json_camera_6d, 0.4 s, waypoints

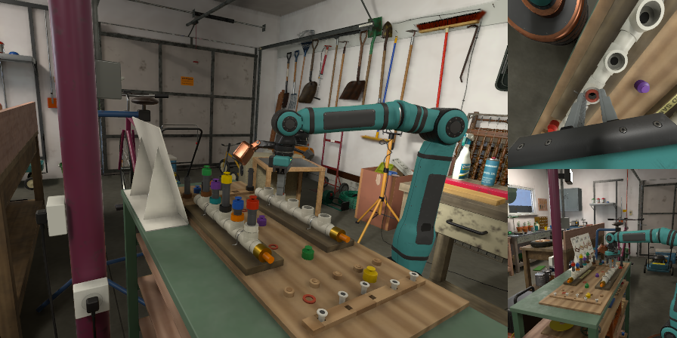R 89 71 997, -6 97 22, -24 20 -95, 24. Camera 376, 6 -97 -22
{"arm": {"position": [0.089, 0.071, 0.997], "rotation": [0.968, 0.109, -0.227, -0.245, 0.200, -0.949], "gripper": 0.024}}

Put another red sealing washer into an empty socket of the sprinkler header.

{"arm": {"position": [0.089, 0.072, 0.996], "rotation": [0.968, 0.110, -0.227, -0.245, 0.200, -0.949], "gripper": 0.039}}
